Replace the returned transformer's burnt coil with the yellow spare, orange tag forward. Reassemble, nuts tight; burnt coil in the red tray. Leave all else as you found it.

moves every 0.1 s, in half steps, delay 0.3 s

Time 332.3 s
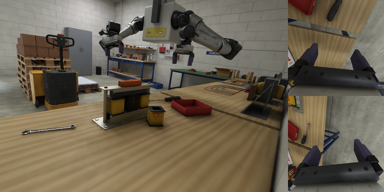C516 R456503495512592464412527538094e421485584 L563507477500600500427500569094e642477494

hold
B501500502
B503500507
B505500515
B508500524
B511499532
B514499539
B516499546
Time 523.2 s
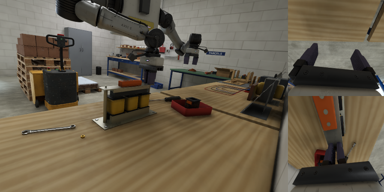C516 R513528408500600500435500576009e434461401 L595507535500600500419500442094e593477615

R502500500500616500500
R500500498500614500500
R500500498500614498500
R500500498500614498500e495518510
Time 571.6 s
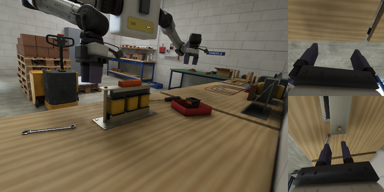C516 R464524363503598481582487444030e395453410 L595507535500600500419500442094e593477615

R452534474493398536500
R454536477501398536500
R453538479510398535500e508498495
R457538481516402529500e517494487
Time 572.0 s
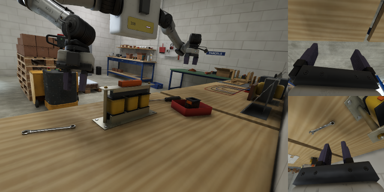C516 R453531357503595469597505525030e391451412 L595507535500600500419500442094e593477615

R461538483520406526500
R467538488523410520500
R471540492523412514500
R472544492521412510500
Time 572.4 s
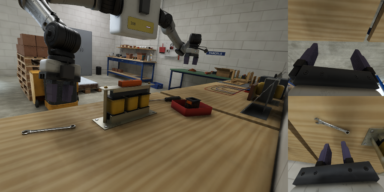C516 R443539352501597478554518582030e392450411 L595507535500600500419500442094e593477615

R478546492520410507500
R486546495516420505500
R494538500508448503500
R498526500502476500500
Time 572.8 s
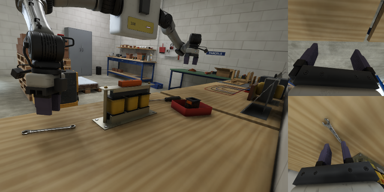C516 R437547350501600494493506600030e398454409 L595507535500600500419500442094e593477615

R498512500500492500500
hold
hold
hold
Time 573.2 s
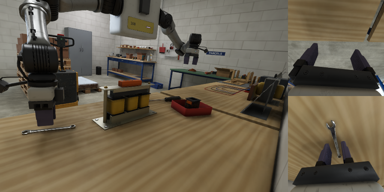C516 R436554350500600500461500592030e403460408 L595507535500600500419500442094e593477615

hold
R502508500500498500500
R502518498
R502526500
R500528500
R500524500
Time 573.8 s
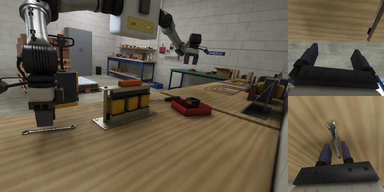C516 R436555350500600500461500592030e404461408 L595507535500600500419500442094e593477615

R500516500
hold
R500502500
hold
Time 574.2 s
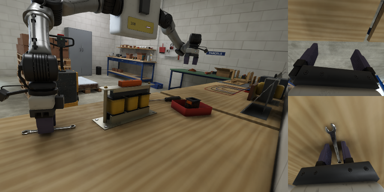C516 R436561350500600500460500592030e407465408 L595507535500600500419500442094e593477615

R500502500500500500470
hold
hold
hold
hold
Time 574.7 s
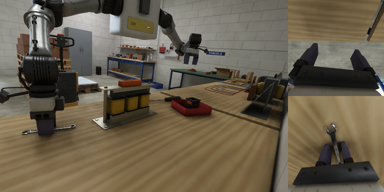C516 R436561350500600500460500592030e408465408 L595507535500600500419500442094e593477615

hold
hold
hold
hold
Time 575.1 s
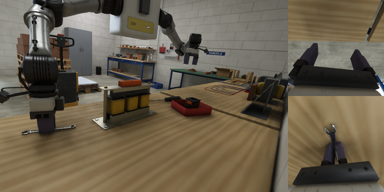C516 R436561350500600500460500592011e408465408 L595507535500600500419500442094e593477615

hold
R500488500
R502472500498502500500e484474497
R502448498492506499500e466456498
R506430498484512501500e452446503
R514414501476516500500e441440510
R526404504470518498500e441442514
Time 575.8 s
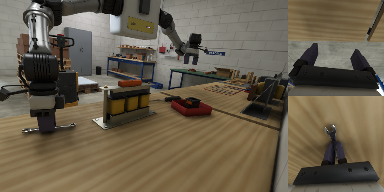C516 R436559350500600499461500592011e406463408 L595507535500600500419500442094e593477615

R542404507468518494500e451450515
R555412512472518492500
R571426519481518489500
R582438526489518487500
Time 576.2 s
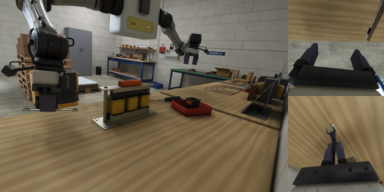C516 R439542350499599483470516594011e395451410 L595507535500600500419500442094e593477615

R590454530499518488500
R596466535511518491500
R600478537521516493500
R599484539528516496500e566508469
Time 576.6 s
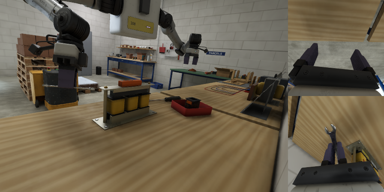C516 R453526354503595468484532593011e391446411 L595507535500600500419500442094e593477615

R597490541532518500500e581508466
R595496539532518502500
R584512534528516504500
R566526529520514505500
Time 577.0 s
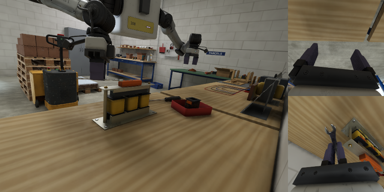C516 R473520361504598480498520598011e402448405 L595507535500600500419500442094e593477615

R537530517510510503500
R514526505
R500516500
R498506500500500500500
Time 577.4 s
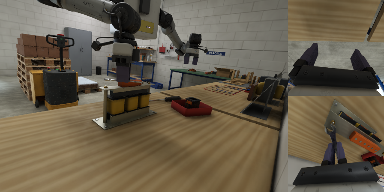C516 R490522369500600499509501600011e418452400 L595507535500600500419500442094e593477615

hold
hold
hold
R500506500
